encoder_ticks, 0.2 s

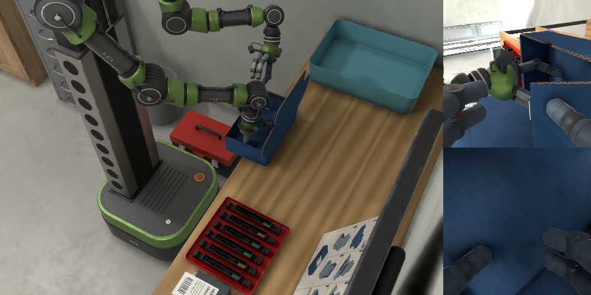R joints -36 21 58 -7 -94 -26, 497 93 32, 19 35 -92, 43 81 40, 45, tips 0 -31 145, 12 31 147, -12 30 147. L joints 33 -5 97 33 -97 -120, 417 225 162, 13 -94 -32, 18 34 -92, 51, tips 0 34 145, 12 -34 147, -12 -34 147. Torso joints 760. Base. Camera 1010 -933 1522, -33 49 -80, 86 50 -5
1642,2289,2708,1964,980,1752,45,0,-31,145,12,31,147,-12,30,147,2419,1995,3146,2420,948,688,51,0,34,145,12,-34,147,-12,-34,147,760,0,0,2048

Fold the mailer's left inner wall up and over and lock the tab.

1644,2288,2690,1966,1003,1750,61,0,-47,148,12,31,147,-12,30,147,2442,2008,3136,2418,934,675,50,0,34,145,12,-34,147,-12,-34,147,759,0,0,2048
